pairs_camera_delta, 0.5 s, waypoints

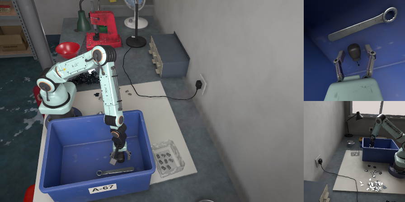R -134 244 913, -7 70 71, -99 3 -12, 56. Camera 858, 7 -70 -71

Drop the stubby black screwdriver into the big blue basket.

position x=+5 y=-49 z=-50 rotation rx=+0.1 ry=+0.0 rz=+0.0 grip=+34
